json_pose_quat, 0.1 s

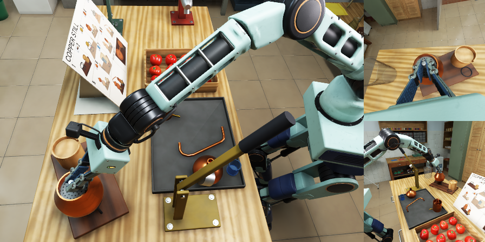R 740 397 1004, 57 32 -75, 49 -87 0, 11. Base. Camera 479 588 1597, 5 -58 -81, -98 -17 6
{"arm": {"position": [0.740, 0.397, 1.004], "rotation": [0.088, -0.906, -0.236, -0.340], "gripper": 0.011}, "base": [0.000, 0.000, 0.000]}

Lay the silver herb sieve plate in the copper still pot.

{"arm": {"position": [0.740, 0.397, 1.003], "rotation": [0.086, -0.907, -0.236, -0.337], "gripper": 0.026}}
